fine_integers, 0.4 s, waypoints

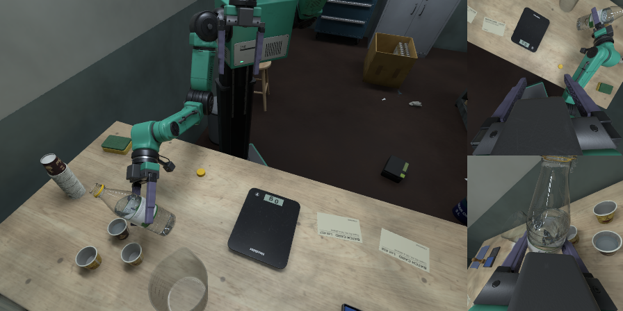R 568 -552 135, 87 -31 -40, -50 -59 -64, 59. L 384 -215 371, 27 -16 -95, -23 -97 10, 80. Camera 909 -462 681, -61 27 -74, 40 92 1
56788,-55216,13455,-20817,12840,-15732,5850,38433,-21511,37080,29589,-3193,4421,8000

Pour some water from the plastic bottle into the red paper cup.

55479,-54336,16478,-23233,10129,-16904,5406,38889,-21075,34992,28894,-4054,5619,8000
